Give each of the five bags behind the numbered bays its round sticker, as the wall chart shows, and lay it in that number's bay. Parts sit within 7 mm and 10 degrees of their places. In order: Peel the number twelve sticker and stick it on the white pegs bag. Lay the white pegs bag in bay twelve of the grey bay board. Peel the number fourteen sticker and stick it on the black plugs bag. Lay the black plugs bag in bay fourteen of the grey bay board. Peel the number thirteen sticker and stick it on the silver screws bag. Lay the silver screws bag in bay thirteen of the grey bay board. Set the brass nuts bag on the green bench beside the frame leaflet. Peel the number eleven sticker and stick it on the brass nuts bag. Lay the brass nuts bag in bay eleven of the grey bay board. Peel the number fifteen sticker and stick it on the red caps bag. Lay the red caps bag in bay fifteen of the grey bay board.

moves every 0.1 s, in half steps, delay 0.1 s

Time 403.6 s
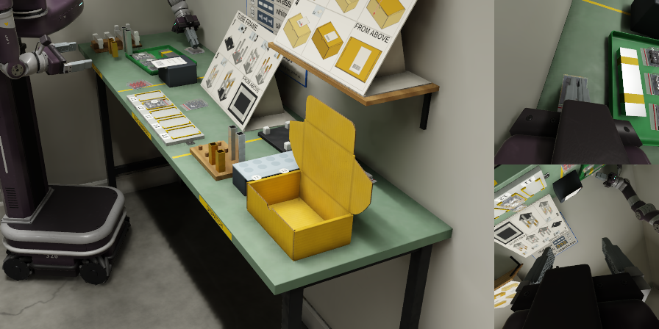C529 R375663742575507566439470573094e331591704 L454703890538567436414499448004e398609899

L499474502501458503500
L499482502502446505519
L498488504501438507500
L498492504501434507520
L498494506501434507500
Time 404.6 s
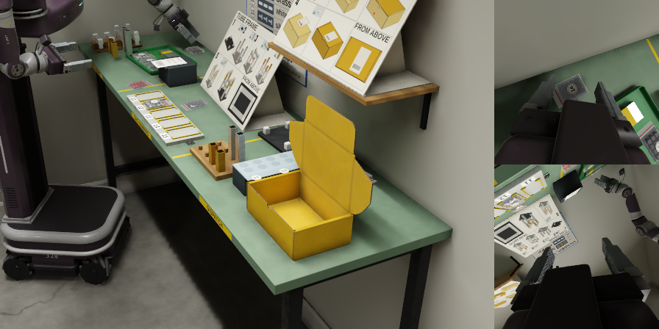C529 R375663742575507566439470573094e331591704 L455697892567574501504497400077e396587879

L502500505502440505500
L503500503502448505500
L503502503501466503500
L502506501502482501500
L501506503502490501500
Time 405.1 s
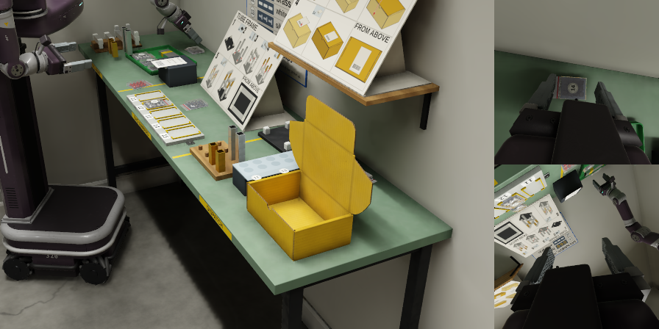C529 R375663742575507566439469573094e331591704 L455698893557577529546500411077e399588868

L501504503500492500500
L501502503
hold
hold
hold
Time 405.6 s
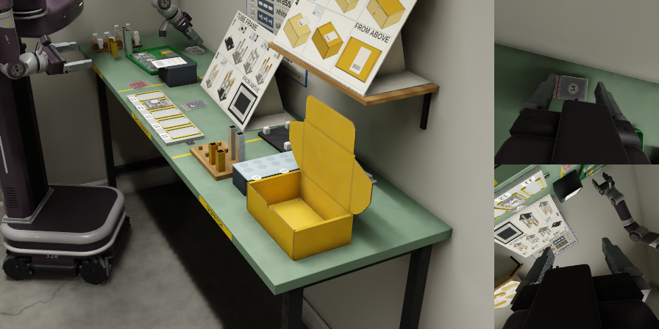C529 R375663742575507566439470573094e331591704 L455699894555577532550500413077e400589868

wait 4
L502508505501496498500
L503520508503494499500
L504528506502494501500
L501528503500498500500
L500522500
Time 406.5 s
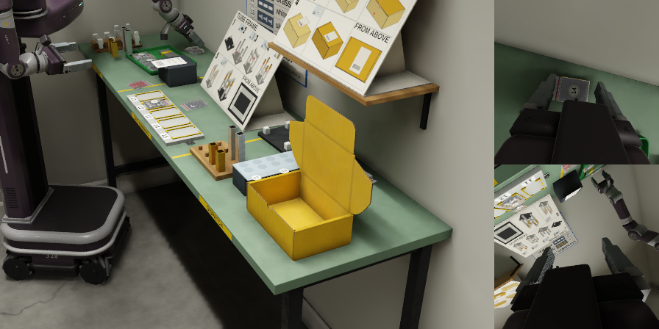C529 R375663742575507566439470573094e331591704 L456703895554577535553501415077e402594868

L498516499
L498510499
L497504501
hold
L497500501
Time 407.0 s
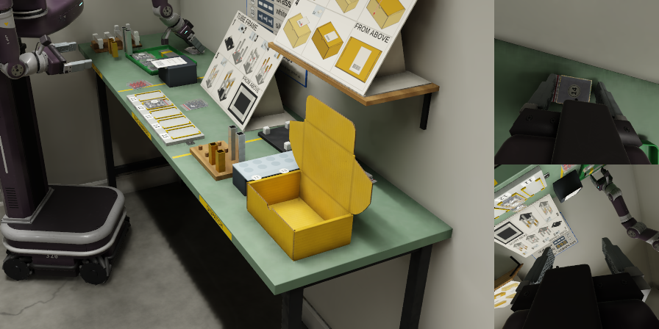C529 R375663742575507566439470573094e331591704 L456707895554577534553500415077e402597868

L498500499500500500481
hold
hold
hold
hold
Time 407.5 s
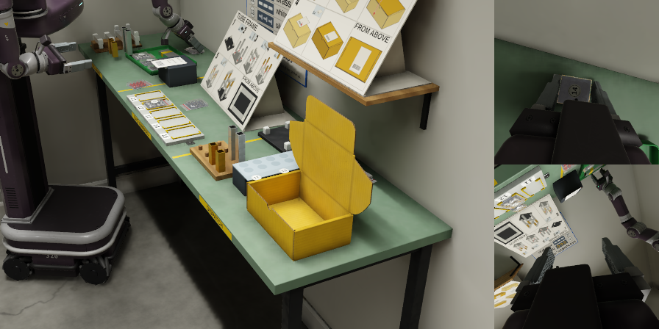C529 R375663742575507566439470573094e331591704 L456707894554577534553500415059e402597868

hold
L499490502
L497482501
L494464493500502500500
L490448483500508500500
L477436456500520500500
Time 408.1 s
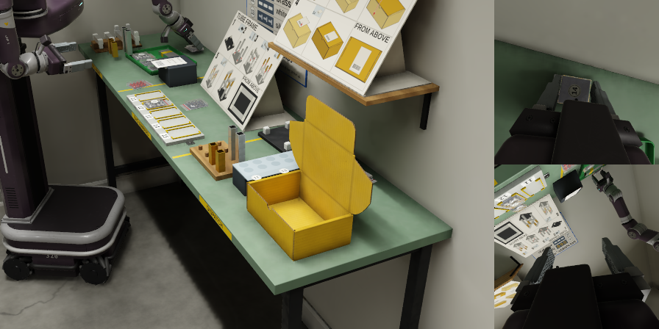C529 R375663742575507566439470573094e331591704 L455702893555577534552500414059e401590867

L465434429500532500500
L455442405500540500500
L451452395498546499500
L449462390498550499500
L448468387498552499500
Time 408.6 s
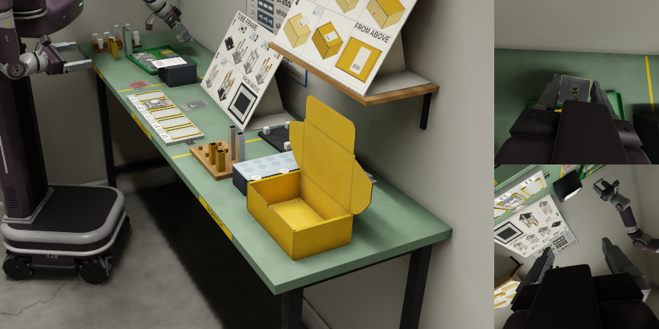C529 R375663742575507566439470573094e331591704 L445687872563576514522501402059e392574859

L446474384499552502500
L446478384499552502500
L447482383497554501500
L445484382497554501500
L445486382498554499500
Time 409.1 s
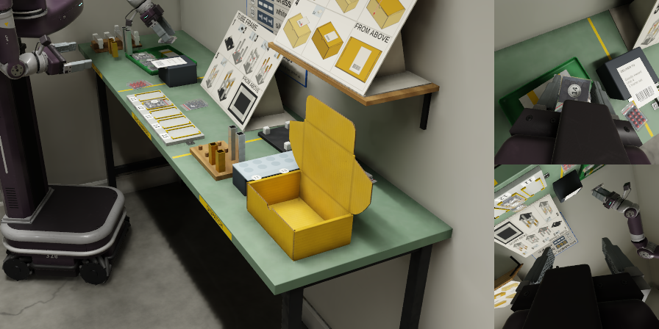C529 R375663742575507566439470573094e331591704 L432681841562577485475501403059e386567849

L446488384498554499500
L445492382497554501500
L445494382497554501500e486496451
L445496384497554501500e487500449
L445498384497554501500e490502446
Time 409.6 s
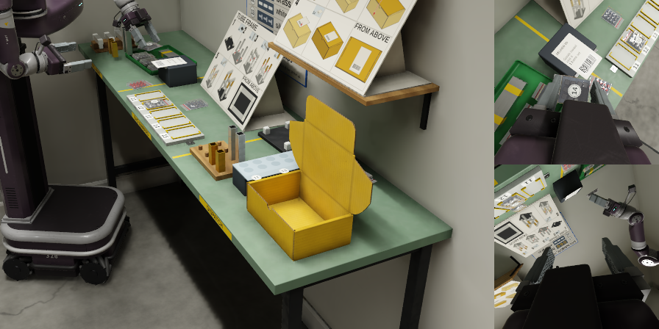C529 R375663742575507566439470573094e331591704 L418679810548577458434501425059e382565835

L445502382497554501500e493506443
L445504382497554501500e492510442
L445508384497554501500e494514441
L446510384497554501500e498518438
L446516384497554501500e499526435
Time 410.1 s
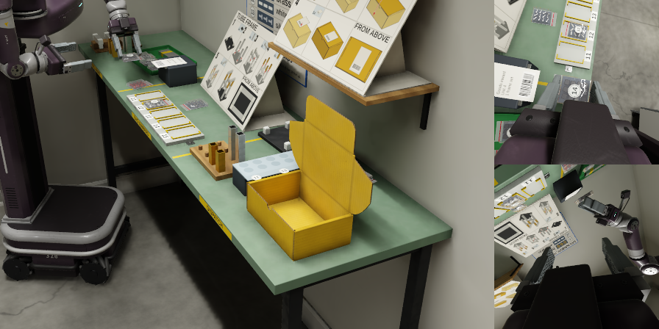C529 R375663742575507566439470573094e331591704 L403680779523577441407500463059e379568819

L447520389497552501500
L452524402498546499500
L460526418498538499500
L473528445497526501500
L483524467497516501500
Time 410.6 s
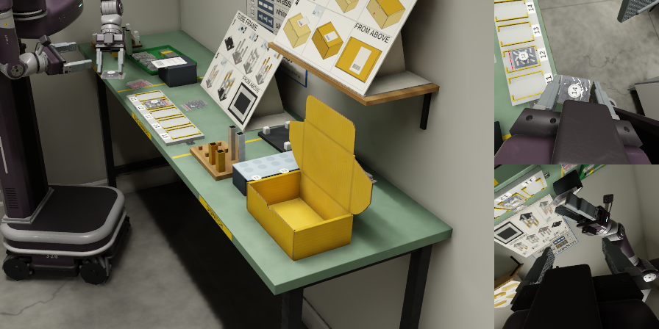C529 R375663742575507566439470573094e331591704 L391687754499577436400500502059e379576805

L491514485500508500500
L497504497500504500500
hold
hold
hold
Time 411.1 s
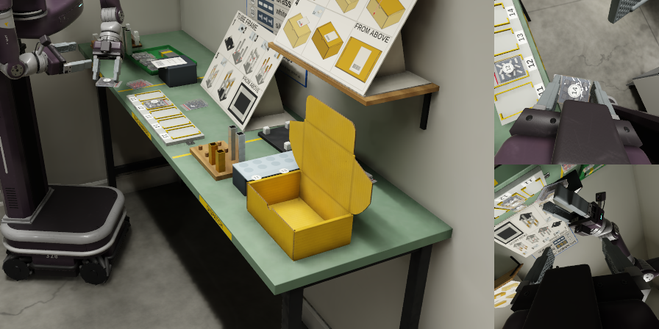C529 R375663742575507566439470573094e331591704 L390689751495577436400499508059e379578803

B501495504
B504487510
B507478517
B509469524
B511461531
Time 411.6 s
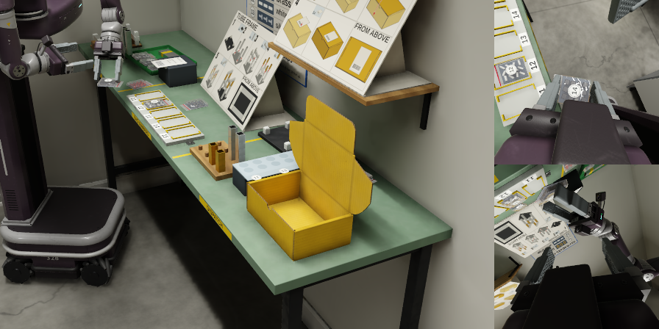C529 R378662738573507568436470571094e338591696 L393689747497576436400500504059e381578797

B514453537
B517447542
B519442546
B520439549
B520436551
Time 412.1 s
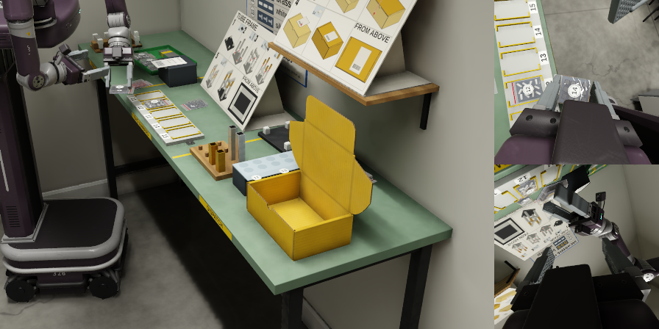C529 R395663720562507579426470560094e362591672 L408689731507577436401500489059e389578778

B520435551
L499498502 B521435551
B521437550
B519440548
B518444545
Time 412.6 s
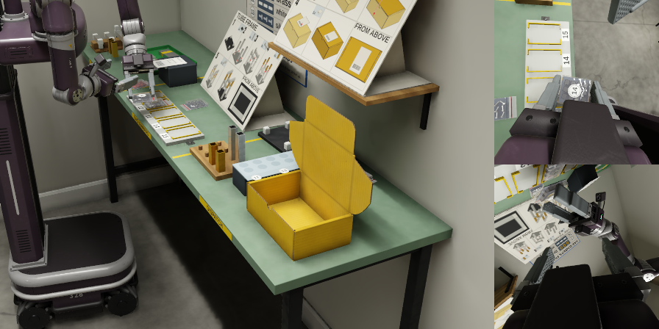C529 R420663701546507589416469545094e396591648 L430689714518577439404500471059e403578758

B516450540
B513457535
B511464529
B508472522
B506480515
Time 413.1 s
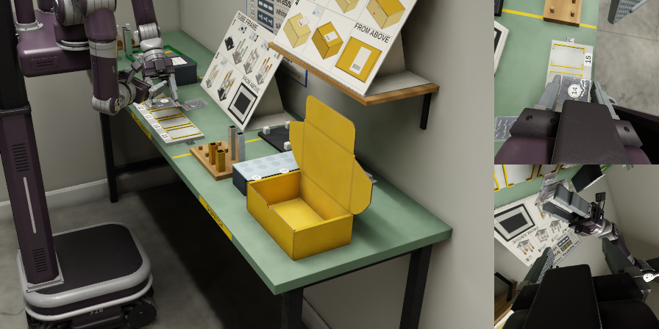C529 R439663691534507594411469534094e420590637 L448689706526577441409499458059e413578746

B503490508
hold
hold
hold
hold
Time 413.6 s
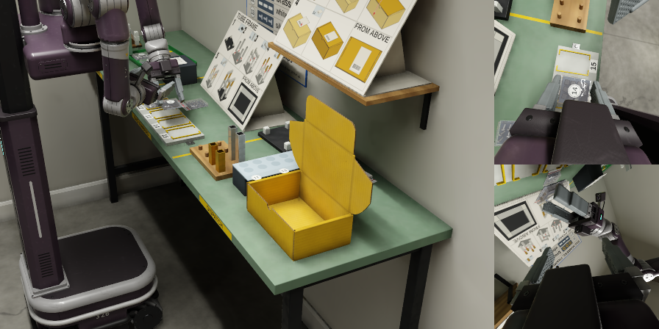C529 R441662690532507595410470532094e423591636 L450689705528576442410499457059e415578745

hold
hold
hold
hold
L499530502
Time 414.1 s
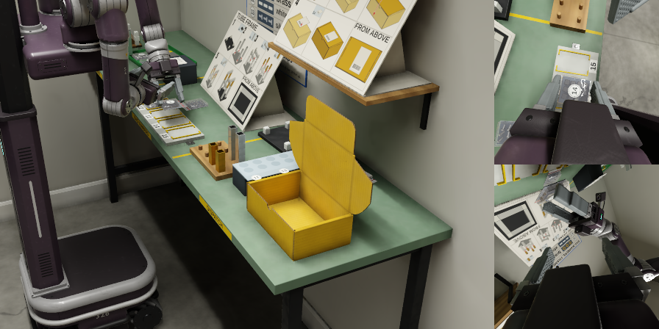C529 R442663690532507595410469532094e423591636 L450689705528577442410500457059e415578745

L503556499501498498500
L501554498
L499532502
L497522503
L497520501
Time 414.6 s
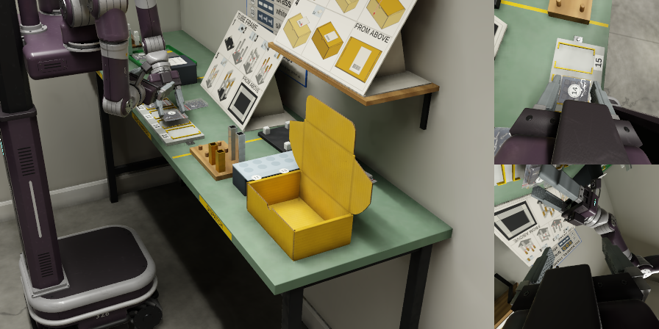C529 R442663690532507595410469532094e423591636 L451700705528577442410500456059e417588744

L498518499
L499514502
L499508502
L499504502500500500515
hold
